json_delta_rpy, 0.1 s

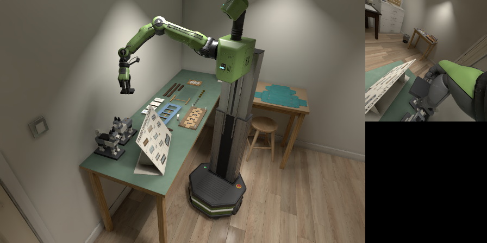R 516 -460 435, -1 6 -100, 80 60 3, 43, tips 15 17 125, 24 75 126, 6 75 126, -10 43 56. Base. Camera 1296 588 1072, -65 -51 -57, -62 78 2

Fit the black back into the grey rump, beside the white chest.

{"arm": {"position": {"x": 0.6, "y": -2.2, "z": -6.6}, "rotation": {"roll": 0.0, "pitch": -1.8, "yaw": -1.4}, "grip": 0.29}}
